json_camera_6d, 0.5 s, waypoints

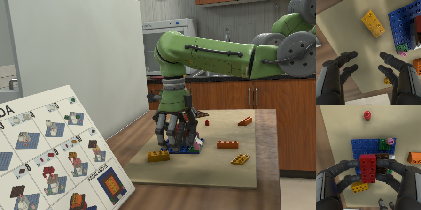R 59 82 1083, 7 97 21, 96 -1 -27, 31, tips 18 -24 129, 18 23 129, -18 23 129, -18 -23 130. L 55 103 923, 8 98 20, 61 -21 76, 51, tips 19 33 146, 18 -33 146, -18 -33 147, -18 33 147. Base. Camera 366, -8 -98 -20
{"right": {"position": [0.059, 0.082, 1.083], "rotation": [0.257, -0.224, 0.940, 0.964, -0.011, -0.266], "gripper": 0.031, "thumb": [0.018, -0.024, 0.129], "index": [0.018, 0.023, 0.129], "middle": [-0.018, 0.023, 0.129], "ring": [-0.018, -0.023, 0.130]}, "left": {"position": [0.055, 0.103, 0.923], "rotation": [-0.787, -0.060, 0.614, 0.612, -0.206, 0.764], "gripper": 0.051, "thumb": [0.019, 0.033, 0.146], "index": [0.018, -0.033, 0.146], "middle": [-0.018, -0.033, 0.147], "ring": [-0.018, 0.033, 0.147]}, "base": [0.000, 0.000, 0.000]}

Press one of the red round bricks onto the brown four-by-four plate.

{"right": {"position": [0.058, 0.060, 1.079], "rotation": [0.257, -0.224, 0.940, 0.964, -0.011, -0.266], "gripper": 0.039, "thumb": [0.018, -0.028, 0.130], "index": [0.018, 0.027, 0.130], "middle": [-0.018, 0.028, 0.130], "ring": [-0.018, -0.027, 0.131]}, "left": {"position": [0.055, 0.103, 0.923], "rotation": [-0.787, -0.060, 0.614, 0.612, -0.206, 0.764], "gripper": 0.051, "thumb": [0.019, 0.034, 0.146], "index": [0.018, -0.034, 0.146], "middle": [-0.018, -0.033, 0.147], "ring": [-0.018, 0.033, 0.147]}, "base": [0.000, 0.000, 0.000]}
